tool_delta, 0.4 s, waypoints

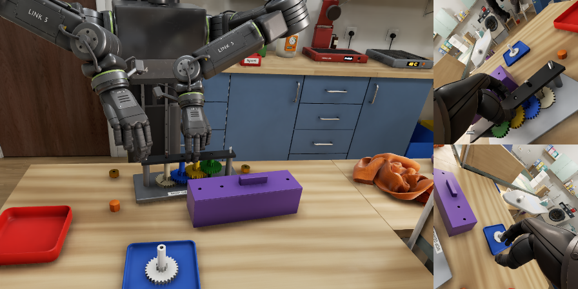R -132 304 529, 0 100 0, 67 0 -75, 25, tips 12 21 104, 20 58 106, 5 58 105, -8 34 55, -18 33 50. L -38 392 679, 0 100 0, -29 0 96, 23, tips 13 -22 104, 20 -57 105, 6 -58 105, -8 -34 52, -17 -34 46. Base. Camera 481, 3 47 88, 100 -7 0

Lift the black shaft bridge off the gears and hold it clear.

R500500500500500500501t500500500i500500500r500500500l500500500 L489489439500500495485t502483495i499509497m499508497r500500497l500500498 B500500500
